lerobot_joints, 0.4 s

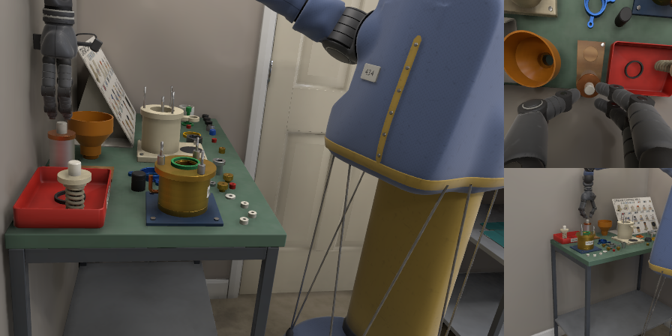R joints 119 33 -123 89 -74 25 69, 858 -272 157, -1 0 -100, 30 95 0, 25, tips 0 -25 176, 15 22 178, -15 22 178. Torso joints 626. Camera 1015 742 400, -53 -78 -33, -85 52 13
{"j1.pos": 119.2, "j2.pos": 33.1, "j3.pos": -123.3, "j4.pos": 88.6, "j5.pos": -74.5, "j6.pos": 24.6, "j7.pos": 69.3, "grip.pos": 16, "thumb_x.pos": 0.0, "thumb_y.pos": -25.4, "thumb_z.pos": 176.3, "index_x.pos": 15.2, "index_y.pos": 21.9, "index_z.pos": 177.8, "middle_x.pos": -15.2, "middle_y.pos": 22.3, "middle_z.pos": 177.5, "t1.pos": 626.1}

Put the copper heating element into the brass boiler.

{"j1.pos": 118.9, "j2.pos": 33.1, "j3.pos": -123.3, "j4.pos": 88.6, "j5.pos": -74.3, "j6.pos": 24.3, "j7.pos": 69.3, "grip.pos": 17, "thumb_x.pos": 0.0, "thumb_y.pos": -24.7, "thumb_z.pos": 176.8, "index_x.pos": 15.2, "index_y.pos": 23.1, "index_z.pos": 177.8, "middle_x.pos": -15.2, "middle_y.pos": 24.0, "middle_z.pos": 178.4, "t1.pos": 626.0}
